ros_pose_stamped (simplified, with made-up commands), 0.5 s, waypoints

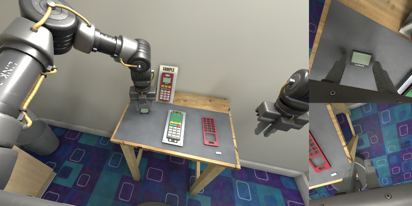R 447 -318 111, 0 0 -100, -13 -99 0, 18. L 557 135 27, 0 0 -100, 17 -99 0, 52. Base. Camera 129 13 541, 67 11 -73, 17 -99 0
right_pose: {position: {x: 0.4468, y: -0.3180, z: 0.1107}, orientation: {x: -0.998, y: 0.065, z: 0.002, w: 0.001}}
right_gripper: {position: 0.0181}
left_pose: {position: {x: 0.5567, y: 0.1355, z: 0.0269}, orientation: {x: -0.996, y: -0.085, z: 0.002, w: 0.001}}
left_gripper: {position: 0.0521}
base: {forward: 0.0000, left: 0.0000, turn_left: 0.000}

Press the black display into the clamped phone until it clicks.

right_pose: {position: {x: 0.4468, y: -0.3181, z: 0.1107}, orientation: {x: -0.998, y: 0.065, z: 0.002, w: 0.001}}
left_pose: {position: {x: 0.5559, y: 0.1348, z: 0.0163}, orientation: {x: -0.996, y: -0.085, z: 0.001, w: 0.001}}
base: {forward: 0.0002, left: 0.0000, turn_left: 0.000}
